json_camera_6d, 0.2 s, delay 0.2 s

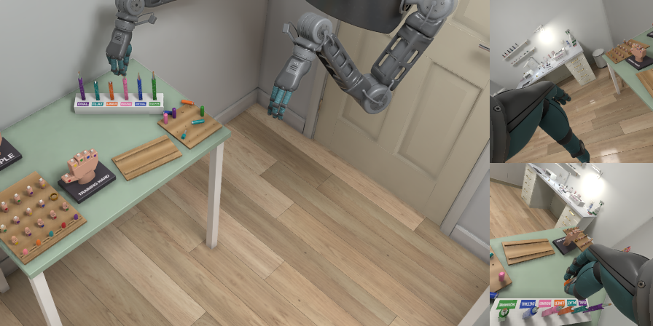R -406 -310 1990, -7 65 76, -36 69 -63, 5, tips 15 37 124, 24 56 126, 6 57 125, -10 43 55. L 106 -177 1693, -7 65 76, 52 -63 58, 96, tips 15 12 123, 21 -106 124, 4 -106 125, -13 -107 122. Base. Camera 2301, 7 -65 -76
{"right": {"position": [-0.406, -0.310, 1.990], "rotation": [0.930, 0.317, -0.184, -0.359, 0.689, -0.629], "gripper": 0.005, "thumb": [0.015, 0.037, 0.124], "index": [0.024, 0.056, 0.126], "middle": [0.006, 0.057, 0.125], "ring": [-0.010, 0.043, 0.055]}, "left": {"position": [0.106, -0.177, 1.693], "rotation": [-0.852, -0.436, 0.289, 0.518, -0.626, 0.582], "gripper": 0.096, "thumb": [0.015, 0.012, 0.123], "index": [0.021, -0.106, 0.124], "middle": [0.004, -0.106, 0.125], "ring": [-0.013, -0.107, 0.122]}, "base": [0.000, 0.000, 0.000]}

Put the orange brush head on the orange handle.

{"right": {"position": [-0.454, -0.312, 2.031], "rotation": [0.958, 0.258, -0.125, -0.277, 0.715, -0.642], "gripper": 0.000, "thumb": [0.015, 0.048, 0.120], "index": [0.023, 0.050, 0.123], "middle": [0.006, 0.051, 0.122], "ring": [-0.010, 0.042, 0.056]}, "left": {"position": [0.106, -0.177, 1.693], "rotation": [-0.852, -0.435, 0.290, 0.518, -0.627, 0.582], "gripper": 0.096, "thumb": [0.015, 0.012, 0.123], "index": [0.021, -0.106, 0.124], "middle": [0.004, -0.106, 0.125], "ring": [-0.013, -0.107, 0.122]}, "base": [0.000, 0.000, 0.000]}
